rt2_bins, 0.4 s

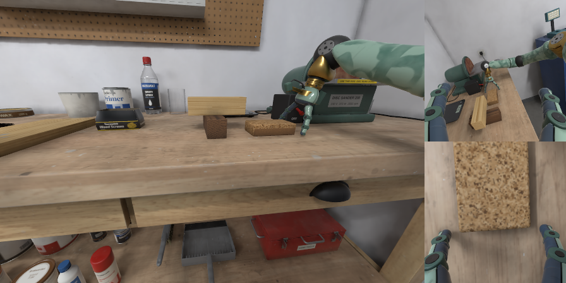R 473 -265 899, 10 31 -94, 99 1 11, 83, tips 0 -50 96, 0 49 97. L 360 173 1199, -2 -100 -7, -91 5 -41, 83, tips 0 50 96, 0 -49 97. Camera 129 -12 982, 94 -11 -33, -12 -99 0

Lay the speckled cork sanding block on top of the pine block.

0 129 164 127 128 128 129 0 128 128 128 128 128 128 128 128 128 128 128 128 0 128 128 128 128 128 128
